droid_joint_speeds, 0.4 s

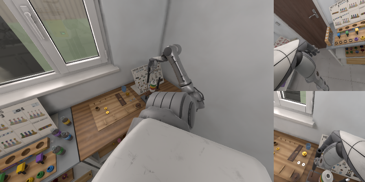R joints -28 47 70 114 79 -91 18, 253 -714 370, 23 34 -91, 84 -54 1, 3, tips 16 38 134, 17 64 135, 7 49 68, -11 46 60. L joints -3 56 28 134 61 -96 22, 451 511 372, 0 0 -100, -100 0 0, 104, tips 9 10 133, 25 -112 135, 6 -113 135, -11 -113 131. Torso joints 812. Base. Head -66 44. Camera 84 -74 775, 29 -66 -69, -91 -40 0

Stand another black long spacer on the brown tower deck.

[0.03, -0.27, -0.23, -0.08, -0.20, 0.22, -0.27, 1.00, 0.002, 0.002, -0.002, 0.000, 0.000, 0.000, 0.000, 0.000, 0.000, 0.000, 0.000, 0.000, 0.00, 0.00, 0.01, 0.00, 0.00, 0.00, -0.01, 0.00, 0.000, 0.000, 0.000, 0.000, 0.000, 0.000, 0.000, 0.000, 0.000, 0.000, 0.000, 0.000, 0.000, 0.000, 0.000, 0.000, 0.00, 0.00]
